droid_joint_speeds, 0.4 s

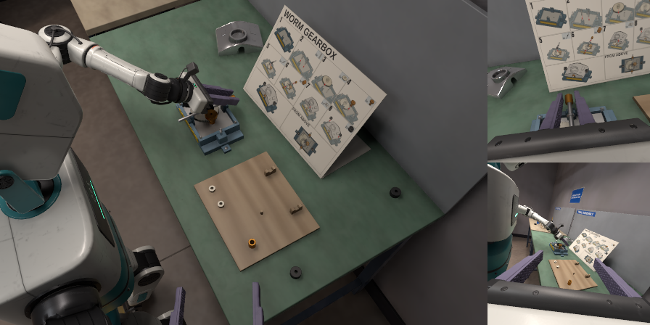R joints -31 34 65 134 -45 81 -55, 280 -266 234, 47 87 -12, 88 -45 14, 128. L joints 78 66 -92 120 -154 56 76, 586 286 63, 82 0 -58, 0 -100 0, 29. Torso joints 338. Base. Camera 250 -445 936, 25 48 -84, 88 -48 -2

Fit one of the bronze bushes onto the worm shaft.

[0.00, 0.00, 0.00, 0.00, 0.00, 0.00, 0.00, 0.00, 0.00, -0.04, 0.01, -0.07, 0.03, -0.03, -0.03, 1.00, 0.000, 0.000, 0.000, 0.000]
